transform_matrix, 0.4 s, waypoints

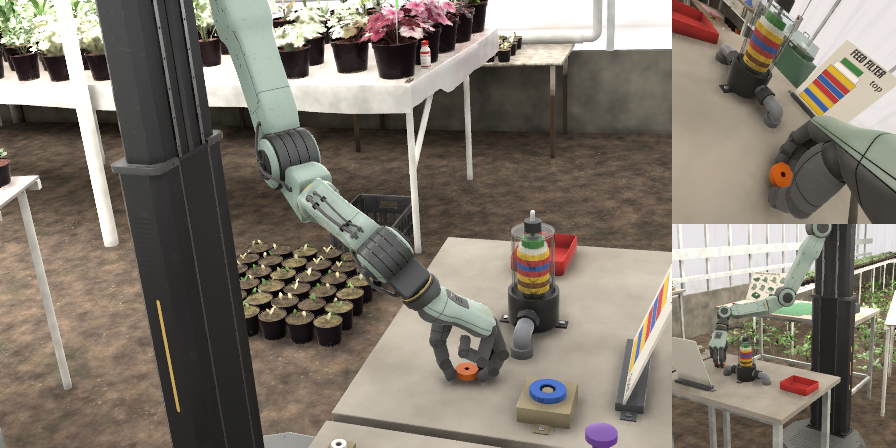R 593 -255 19, 0 0 -100, 92 40 -1, 33, tips 19 28 148, 31 80 150, 8 79 149, -13 51 67. Base. Camera 973 -1481 815, -41 83 -37, 91 40 -9
matrix: -0.402 0.915 -0.005 0.593 0.915 0.402 -0.002 -0.255 0.000 -0.005 -1.000 0.019; gripper: 0.033; thumb: 0.019 0.028 0.148; index: 0.031 0.080 0.150; middle: 0.008 0.079 0.149; ring: -0.013 0.051 0.067
base: 0.000 0.000 0.000

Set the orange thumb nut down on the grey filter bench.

matrix: -0.406 0.914 0.004 0.593 0.914 0.406 -0.001 -0.254 -0.003 0.003 -1.000 0.025; gripper: 0.060; thumb: 0.019 0.013 0.148; index: 0.031 0.098 0.149; middle: 0.008 0.094 0.150; ring: -0.013 0.048 0.075
base: 0.000 0.000 -0.001
